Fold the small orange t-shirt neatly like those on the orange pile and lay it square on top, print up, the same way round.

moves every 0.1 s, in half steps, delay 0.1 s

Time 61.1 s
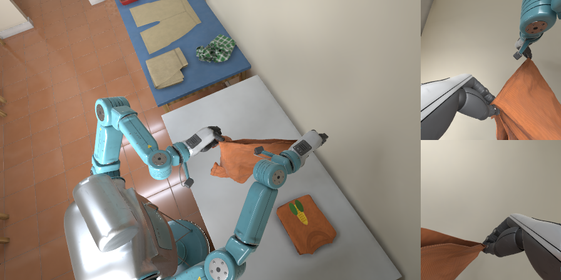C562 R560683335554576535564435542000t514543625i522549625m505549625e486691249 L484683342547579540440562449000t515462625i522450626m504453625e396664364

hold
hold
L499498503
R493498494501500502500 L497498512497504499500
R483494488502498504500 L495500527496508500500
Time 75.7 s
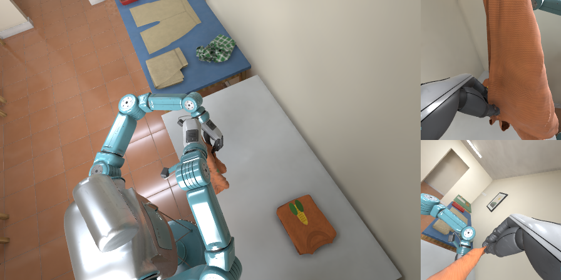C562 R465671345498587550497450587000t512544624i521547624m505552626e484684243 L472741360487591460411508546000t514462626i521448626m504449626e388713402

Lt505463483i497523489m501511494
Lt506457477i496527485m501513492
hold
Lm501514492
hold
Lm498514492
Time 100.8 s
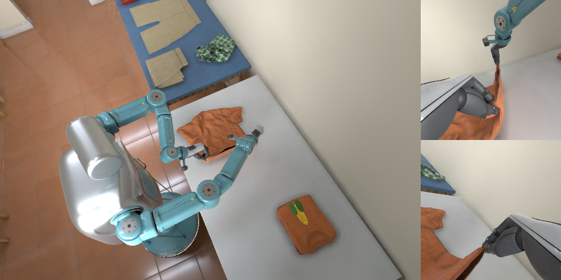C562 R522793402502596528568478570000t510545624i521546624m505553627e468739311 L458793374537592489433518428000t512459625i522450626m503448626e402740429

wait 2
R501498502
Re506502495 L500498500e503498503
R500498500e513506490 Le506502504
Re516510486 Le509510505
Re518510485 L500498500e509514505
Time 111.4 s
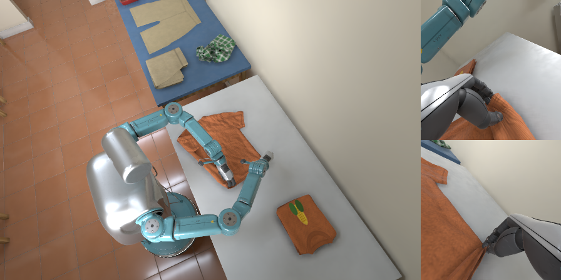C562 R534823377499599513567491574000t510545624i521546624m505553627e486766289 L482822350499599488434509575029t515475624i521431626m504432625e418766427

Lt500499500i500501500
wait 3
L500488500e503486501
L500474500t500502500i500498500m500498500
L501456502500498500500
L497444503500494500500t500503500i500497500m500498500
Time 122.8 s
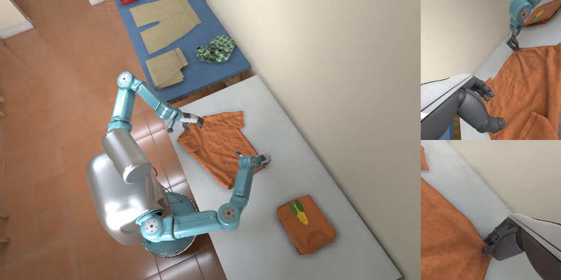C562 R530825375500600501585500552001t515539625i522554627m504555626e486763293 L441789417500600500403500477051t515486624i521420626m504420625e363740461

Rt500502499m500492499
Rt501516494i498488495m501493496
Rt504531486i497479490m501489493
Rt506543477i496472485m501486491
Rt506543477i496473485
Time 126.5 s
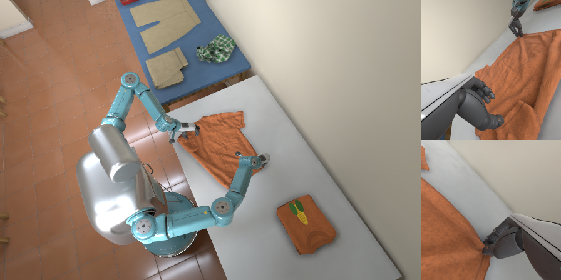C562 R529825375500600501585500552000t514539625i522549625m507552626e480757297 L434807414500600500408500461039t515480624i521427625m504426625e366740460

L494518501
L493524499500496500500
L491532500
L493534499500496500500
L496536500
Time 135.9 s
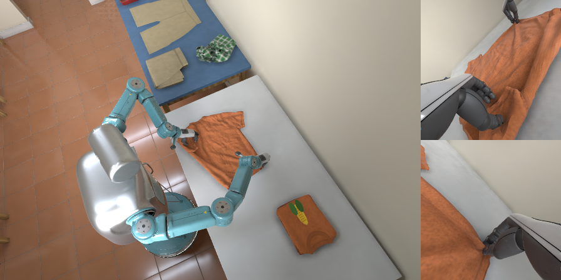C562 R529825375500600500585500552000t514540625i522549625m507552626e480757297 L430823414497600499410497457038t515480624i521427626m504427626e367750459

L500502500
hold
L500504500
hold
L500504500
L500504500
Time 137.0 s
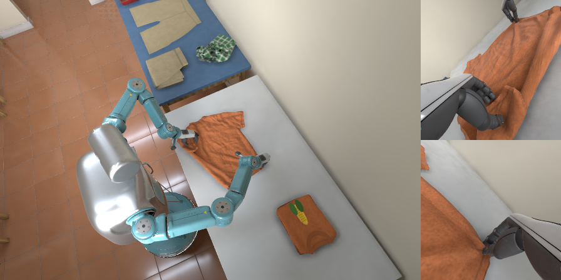C562 R529825375500600500585500552000t514540625i522549625m507552626e480757297 L430825413497600499410497457038t515480624i521427626m504427626e368751459

L501504502
L500504500
L500504500
L500506500
Lm501500500e504494500
R500500500 L500500500e500500500
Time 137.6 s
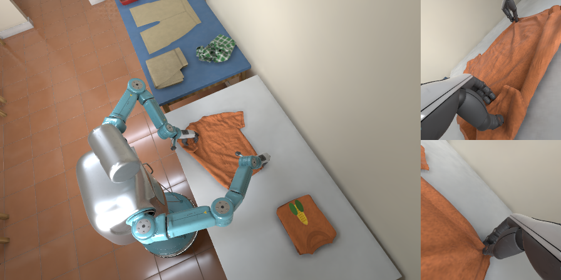C562 R529825375500600500585500552000t514540625i522549625m507552626e480757297 L430825413498600499410497457038t515480624i521428625m504427625e368751459

hold
Li499499500
Lt501499501
hold
Li500499500
Lm499499500
hold
Lt500499499m499500499
hold
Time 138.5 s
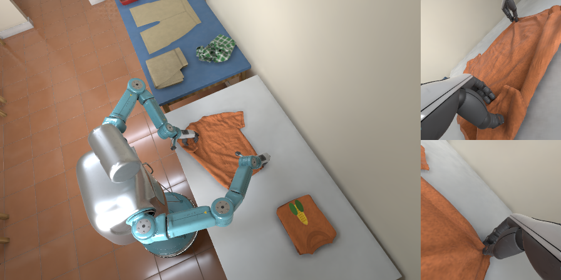C562 R529825375500600500585500552000t514540625i522549625m507552626e480757297 L430825413497600499410497457037t515479625i521427625m504427625e368751459

L500502500t500497499i501501500m500501500
L498502501t500494499i500503499
L497502499t501486497i500508498m501504499
L495502498t502475493i499516496m501508498
L494502496t504466486i499522493m501512496
L495502498t503473488i499519494m500511497
L495500498t502482492i500514495m500509498
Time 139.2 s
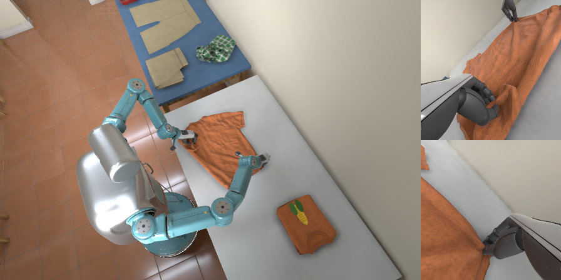C562 R529825375500600500585500552000t514540625i522549625m507552626e480757297 L429826413497600499410497457002t517456618i520440622m505437622e367752459

L495500498t502482492i500516495
L494502496t503481491i500517494m500507499
L494504496t502479490i499519493m500508498
L494504496t503478489i499521492m500509497
L493504499t503477488m500509497
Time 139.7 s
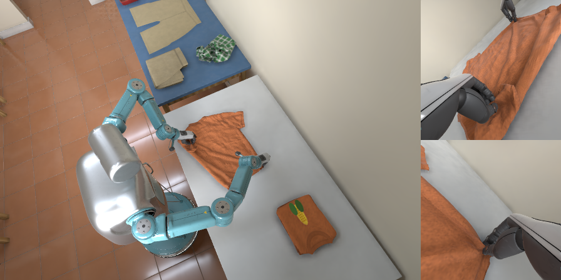C562 R529825375500600500585500552000t514540625i522549625m507552626e480757297 L428826412497600499410497457000t517455620i520440624m504440623e367752459

L493502499t504476487i502522490m500510496
L493502499i504522491
L495502498
Li503523490
L497502499t505475486m501510496
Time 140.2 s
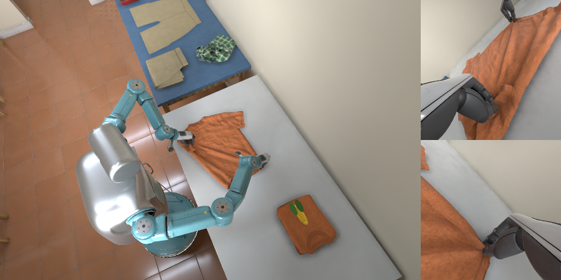C562 R529825375500600500585500552000t514540625i522549625m507552626e480757297 L426826412497600499410497457000t515455620i516440624m503442623e366752460

hold
Lt503474486
Li499524489
Lm501507497
hold
Lt502474485
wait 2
L500500500
L502496499
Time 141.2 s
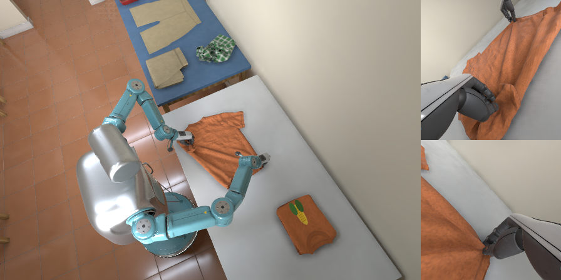C562 R529825375500600500585500552000t514540625i522549625m507552626e480757297 L426826412497600499410497457000t518455621i521440625m504445623e366752460

L503490501
L503486501
L503484501t502473485
L503480501
L503478503i498525489m501508497
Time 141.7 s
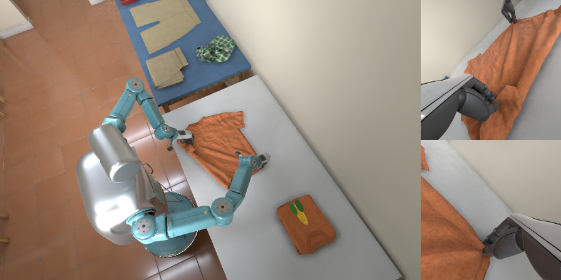C562 R529825375500600500585500552000t514540625i522549625m507552626e480757297 L426823412497600499410497457000t518455621i521440625m504445623e366751460

L503480503
L503484501
L503484501i496526488
L503488501t501472484
L503492501
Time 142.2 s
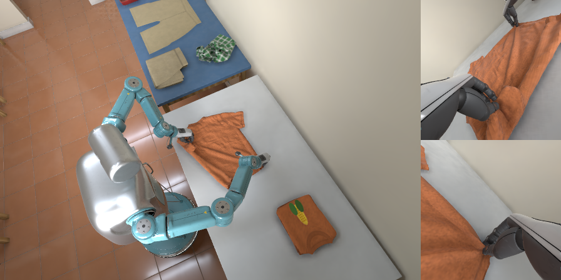C562 R529825375500600500585500552000t514540625i522549625m507552626e480757297 L427818412497600499410497457000t519455621i523441625m505447623e365748460

Lm500507497
hold
Lt502472484
hold
L500500500i498527487m501507496
L500496500
L503492501
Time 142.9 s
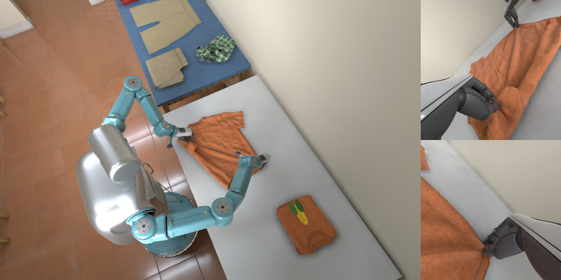C562 R529825375500600500585500552000t514540625i522549625m507552626e480757297 L427817412497600499410497457000t518454621i522440626m504448623e365748460

L508488503
L511484504
L511480504
L511478504
L511480504e505482498
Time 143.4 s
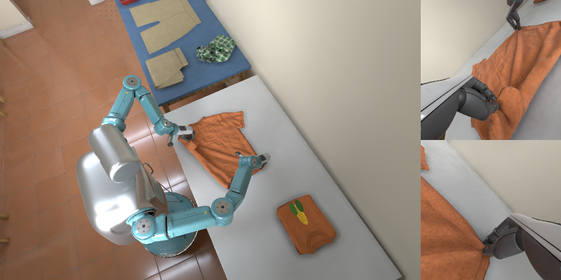C562 R529825375500600500585500552000t514540625i522549625m507552626e480757297 L429813413497600499410497457000t519454621i522440626m505448623e365746460

L509482505
L506486504
L505492502
L503496501
hold
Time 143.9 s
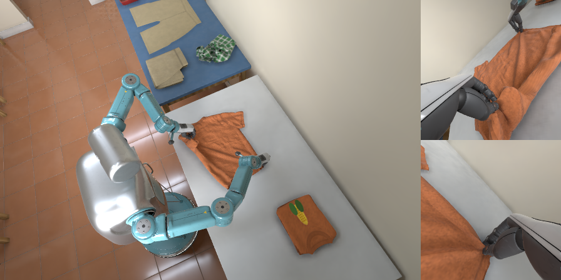C562 R529825375500600500585500552000t514540625i522549625m507552626e480757297 L431809414497600499410497457000t519454621i522440626m505448623e365743460

hold
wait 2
L505496502
L512492503500504500500
L520488504500506500500
L523486507501508497500
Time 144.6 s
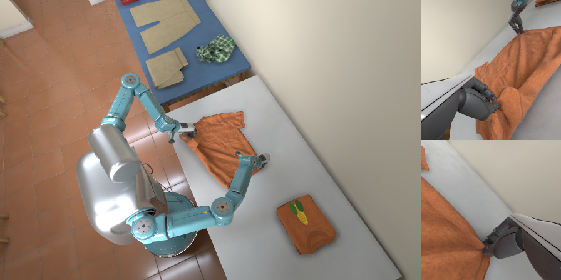C562 R529825375500600500585500552000t514540625i522549625m507552626e480757297 L433808414497600499409497459000t519454621i522440626m505448623e365742460

L527488507501510497500
L531490510501512497500
L534494511500512496500
L533498509502512495500
L535504508502514495500
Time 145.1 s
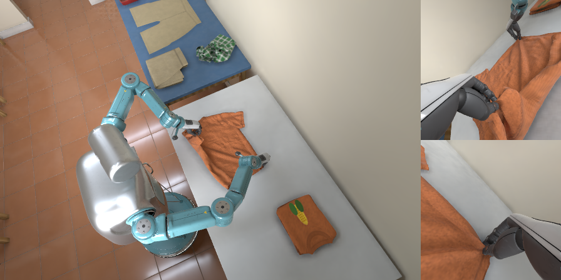C562 R529825375500600500585500552000t514540625i522549625m507552626e480757297 L441805417500600500405500468000t519454621i522440626m505448623e366741460

L535510510502514495500e510500498
L534516511502512495500
L533516509501512493500
L530518508499510494500
L527520507501510493500
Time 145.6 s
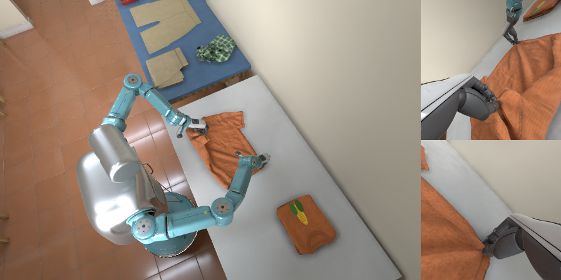C562 R529825375500600500585500552000t514540625i522549625m507552626e480757297 L451809420505600501402505480000t519454621i522440626m505448623e369743459

L525524506501510493500
L523528507501508493500
L519526507501506493500
L515524504501506493500
L512520503501504493500
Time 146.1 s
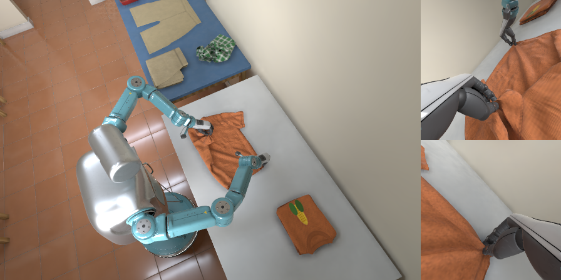C562 R529825375500600500585500552000t514540625i522549625m507552626e480757297 L456815421511599501401511487000t519454621i522440626m505448623e371746459

L508514503500502496500
L503508501
hold
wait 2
L501500502
L501500506500498500500
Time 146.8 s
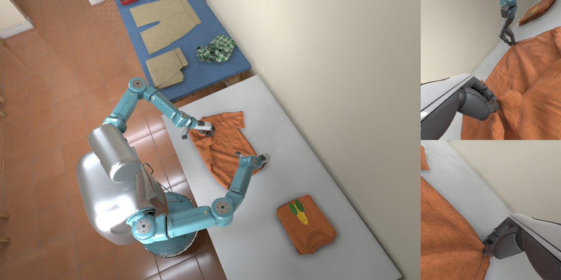C562 R529825375500600500585500552000t514540625i522549625m507552626e480757297 L458818421513599501402513488000t519454621i522440626m505448623e371749459

L499498512499496498500
L498498514501494497500
L498500514502494499500
L498500514500496500500
L497500512500496500500e496492502
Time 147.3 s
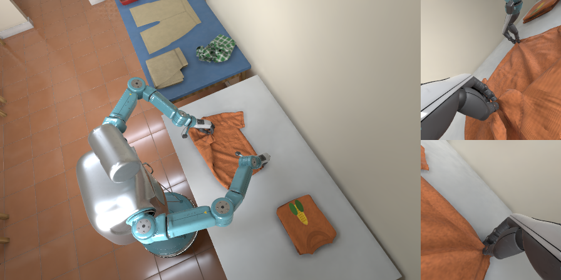C562 R529825375500600500585500552000t514540625i522549625m507552626e480757297 L457817425514599502402514484000t519454621i522440626m505448623e369749459

L498500510
L500500504500498500500
hold
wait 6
L502502499
L504506498500502500500
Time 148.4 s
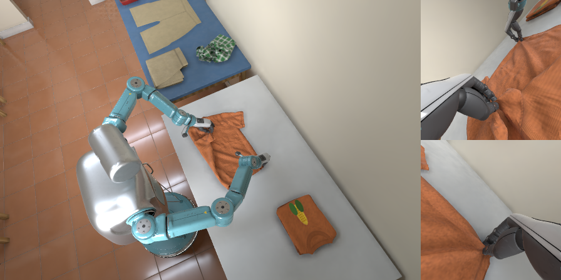C562 R529825375500600500585500552000t514540625i522549625m507552626e480757297 L457817426514599503403514482000t519454621i522440626m505448623e369748459

L504510498501502497500
L505514498501504497500
L505514498501504497500
L505514498501504497500
L504512498
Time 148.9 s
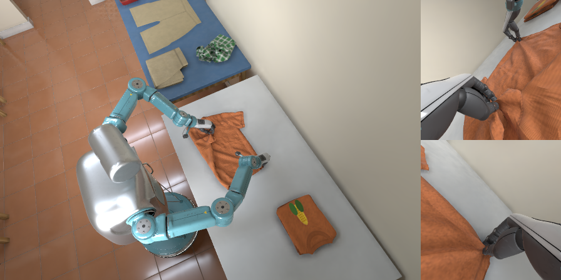C562 R529825375500600500585500552000t514540625i522549625m507552626e480757297 L458820426516599503402516485000t519454621i522440626m505448623e370750459

L504508498
L502504499499500498500
hold
L500500500
hold
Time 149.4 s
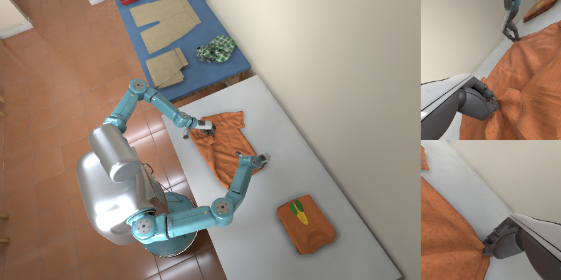C562 R529825375500600500585500552000t514540625i522549625m507552626e480757297 L459822425517598503403517486000t519454621i522440626m505448623e370752459

hold
Li497527487
Lt500482491i498519492m500502498
Lt497503500i499504498m500492501
Lt496518502i499494499m499486502
Lt496521503i499492500m499485503
Lt498519502i499490500
Lt499508501i500496500m500497500
Lt500502500i500499500
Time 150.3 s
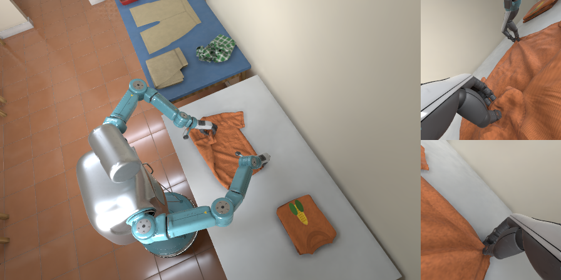C562 R529825375500600500585500552000t514540625i522549625m507552626e480757297 L459822425517598503403517486026t515473624i521433625m504432626e370752459

Lt500499500
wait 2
L501490502
L503478503501500502500t500501500i500499500m500499500
L507464506499500503500
L510454507500500504500t500502500i500498500m500498500
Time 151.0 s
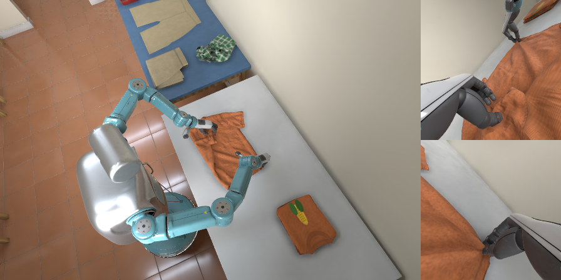C562 R529825375500600500585500552000t514540625i522549625m507552626e480757297 L459820426517599503402517486028t515475624i521432625m504432625e370751459

L514448511498500505500
L521446512498500505500t500502500i500498500m500498500e512456497
L527448516500500504500
L532452518500500504500t500502500i500498500m500498500
L539456522499498507500
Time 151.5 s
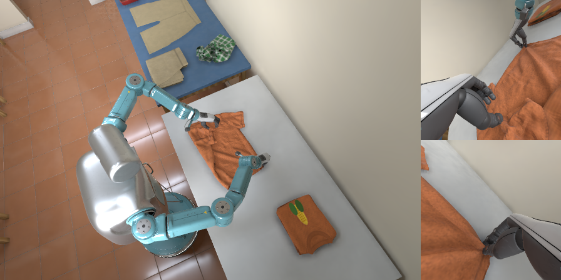C562 R529825375500600500585500552000t514540625i522549625m507552626e480757297 L464806429513599502402513486033t515477624i521429625m504429625e372741458

L544456524t500502500i500498500m500498500
L550458528500498504500
L553464531500498504500t501502500m500498500
L553470529500496504500i500499500
L547478527500496504500e538484478
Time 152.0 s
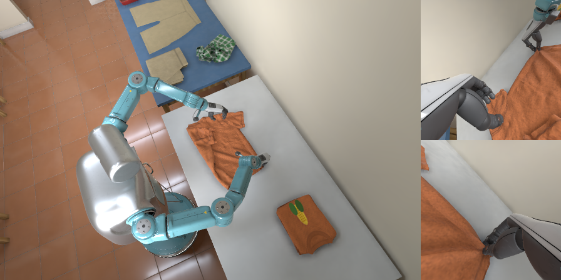C562 R529825375500600500585500552000t514540625i522549625m507552626e480757297 L476795436508600501402508484037t515479624i521427625m504427625e380734455

L539484522
L529490515
L515496509
L506498504500500500500
hold
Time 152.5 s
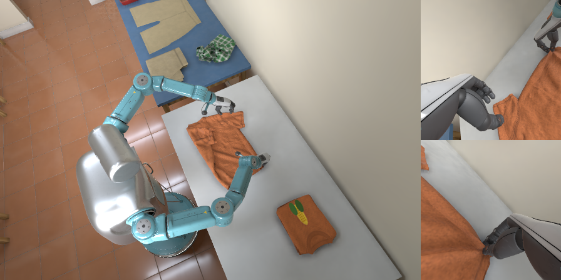C562 R529825375500600500585500552000t514540625i522549625m507552626e480757297 L484791440505600501402505482039t515480624i521426625m504426625e387733451

hold
hold
R500500500 L498498501
R500498500e508506494 Le500506504
Re513510490 L500498500e499512507
Re517514488 Le500516509
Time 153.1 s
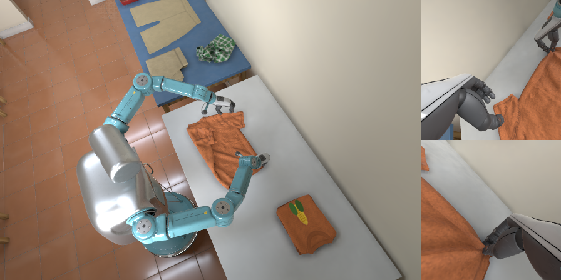C562 R529825375500600500585500552000t514540625i522549625m507552626e480757297 L484791441505600501402505482039t515480624i521426625m504426625e387733451

Re517514488 Le500518509
Re518518487 Le500522509
Re518518487 Le500522509
Re517518490 L500500500e501520508
R500500500e514516492 Le501518508
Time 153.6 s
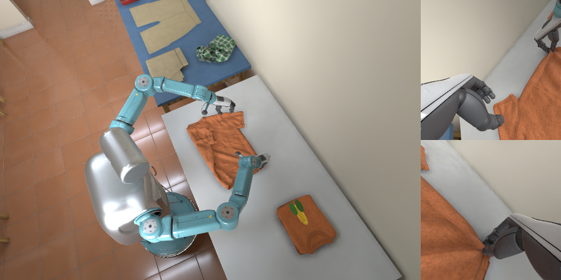C562 R529825375500600500585500552000t514540625i522549625m507552626e485762294 L485791441505600501402505482039t515480624i521426625m504426625e387739453

R500502500e511514495 L499500498e502516505
Re507510497 L500502500e502512504
Le503504501
hold
hold
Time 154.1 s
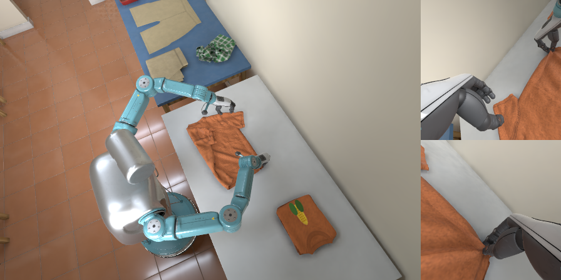C562 R529825375500600500585500552000t514540625i522549625m507552626e487765292 L485791441505600501402505482039t515480624i521426625m504426625e387742455

hold
hold
L509506505
L518510510499498503500
L528516514500498504500
L535522515500498504500
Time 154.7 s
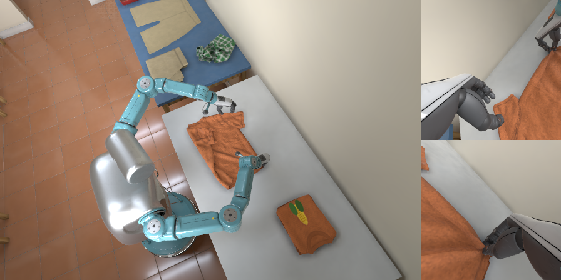C562 R529825375500600500585500552000t514540625i522549625m507552626e487765292 L486792441505600501402505482039t515480624i521426625m504426625e389742454

L540530519500498504500
L543534522
L542538520499498503500
L539540518
L533542514501500502500
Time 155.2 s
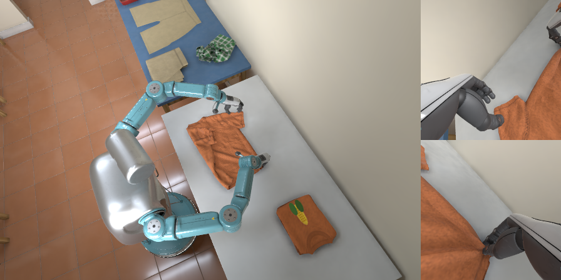C562 R529825375500600500585500552000t514540625i522549625m507552626e487765292 L496800446501600500402501480039t515480624i521426625m504426625e400748448

L528544514
L526548510
L524550509
L519550507
L515544504
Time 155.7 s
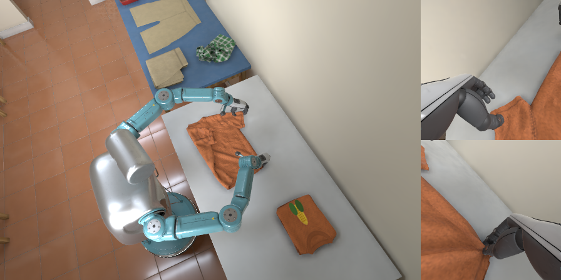C562 R529825375500600500585500552000t514540625i522549625m507552626e487765292 L504812449499600500402499480039t515480624i521426625m504426625e408757442

L510534502
L506524499
L503514501
hold
hold
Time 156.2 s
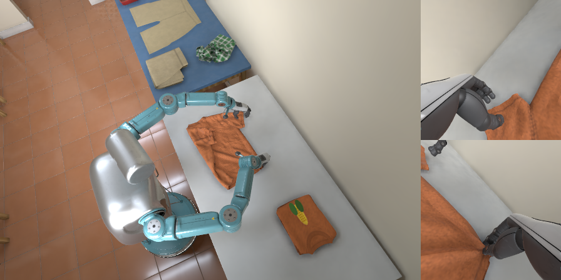C562 R529825375500600500585500552000t514540625i522549625m507552626e487765292 L506820450500600500402500480039t515480624i521426625m504426625e411763439

hold
L500502500
L500504500
L500508500
L502510499
L502512499
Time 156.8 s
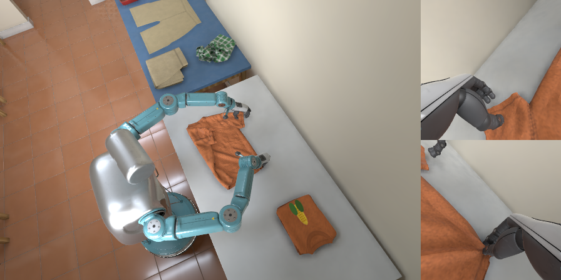C562 R529825375500600500585500552000t514540625i522549625m507552626e487765292 L506822450500600500402500480039t515480624i521426625m504426625e411763439

L501512497
L499510498
L499506498
L500504500
hold
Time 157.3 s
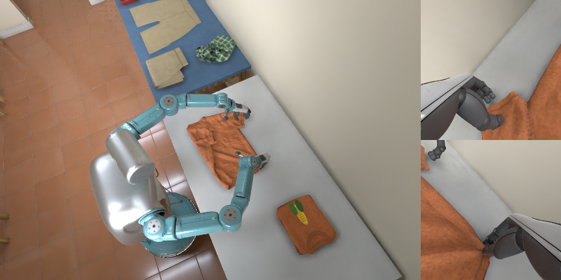C562 R529825375500600500585500552000t514540625i522549625m507552626e487765292 L506824450500600500402500480039t515480624i521426625m504426625e412764439

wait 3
L500502500
L500504500e502494499
L500506500
L500504500
L500504500
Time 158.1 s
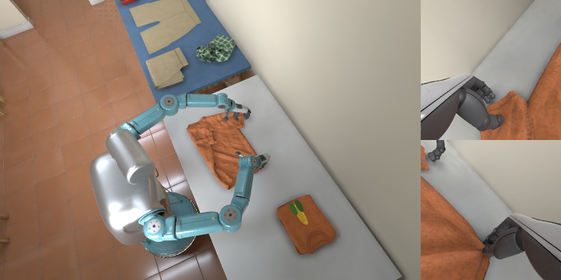C562 R529825375500600500585500552000t514540625i522549625m507552626e487765292 L506825450500600500402500480039t515480624i521426625m504426625e412764439

L501506502
L500506500
L500506500
hold
L500506500
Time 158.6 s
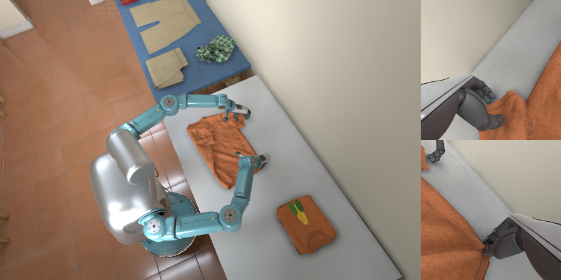C562 R529825375500600500585500552000t514540625i522549625m507552626e487765292 L507826450500600500402500480039t515480624i521426625m504426625e412765439

L500508500
L500500500t500500501
hold
Lt500501501
hold
Lt500501500
hold
hold
L500504500
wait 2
L500506500t500499499i500501500m500501500
L498506501t500496499i500502500
L496506500t500499500i500501500
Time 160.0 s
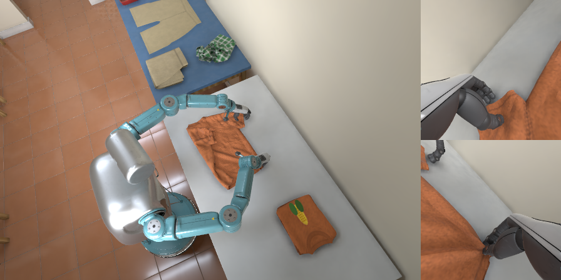C562 R529825375500600500585500552000t514540625i522549625m507552626e487765292 L506826450500600500402500480038t515480624i521427625m504426625e412765439

L496504500t500499500i500501500
L496504500t501488498i499508498m500505499
L494504501t500498500i500504500m500503500
L493504499t500497500i500503500m500504500
L495504498t500499501i500502501m500504501
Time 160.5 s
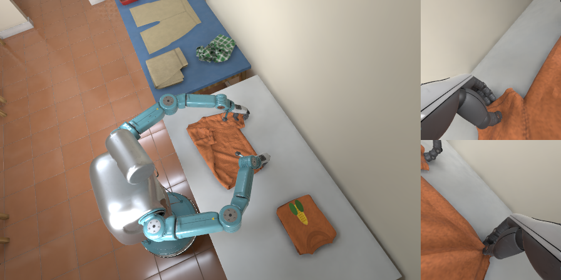C562 R529825375500600500585500552000t514540625i522549625m507552626e487765292 L505826449500600500402500480026t515473623i521432625m504430625e411764440

L495504498i500503500
L494504501t500500501i500504500m500505500
L494506501t500499501i500504500m500505500
L493506499t500499501i500504500m500505500
L493506499t500499501i500504500m500505500
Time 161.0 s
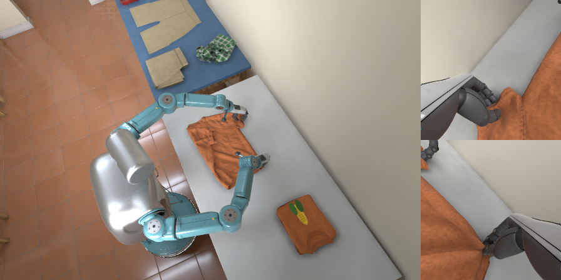C562 R529825374500600500585500552000t514540625i522549625m507552626e487765292 L504826449500600500402500480015t515467624i521437625m504437625e409764442

L493504499t500499501i500504500m500506500
L493506499t500499501i500504500m500506500
Lt500499501i500504500m500506500
L496506500t500498501i500505500m500506500
Lt500498501i500505500m500506500
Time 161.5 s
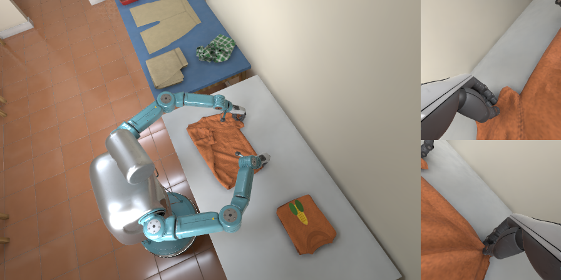C562 R529825374500600500585500552000t514540625i522549625m507552626e487765292 L502826449500600500402500480003t515462624i521443625m504445626e408763443

Lt500497500i500505500m500506499
L498506501t500495500i500506500m500507499
Lt500494500i500507499
Lt500499500i500508498m501503499
Lt501482494i499514495m501508496
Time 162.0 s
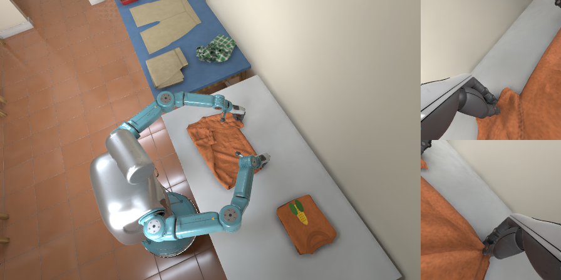C562 R529825374500600500585500552000t514540625i522549625m507552626e487765292 L502825449500600500402500480000t515461626i522446627m503449627e407763444

Lt503468485i497522490m502514493
Lt505458477i496528485m502517490
hold
hold
hold
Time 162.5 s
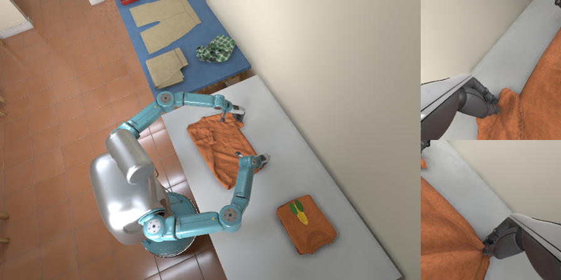C562 R529825374500600500585500552000t514540625i522549625m507552626e487765292 L502825449500600500402500480000t516460625i522447626m503452626e407763444

Li496529485
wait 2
R500498500 L498502501500498500500
R500496500 L498496501500496500500t505459477
R500492500501500497500 L497484499499494498500
R499490498503500497500 L494472496500492496500
R497486497502500495500 L491462495500490496500
